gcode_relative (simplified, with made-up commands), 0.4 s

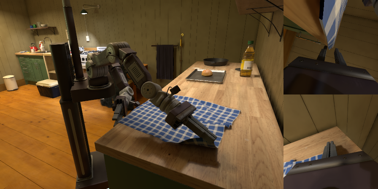R 369 -839 970, 47 -77 -43, -85 -52 0, 2. L 108 -511 908, -39 -91 -17, -6 -16 99, 31. Camera 52 -1214 1297, 24 90 -35, 96 -28 -5

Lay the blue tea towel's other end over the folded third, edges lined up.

T1 G91 G1 X0.0 Y0.0 Z0.0 A0.0 B0.0 C0.0 S2.9
T2 G91 G1 X-0.1 Y-0.3 Z0.1 A-0.1 B0.0 C0.0 S24.5
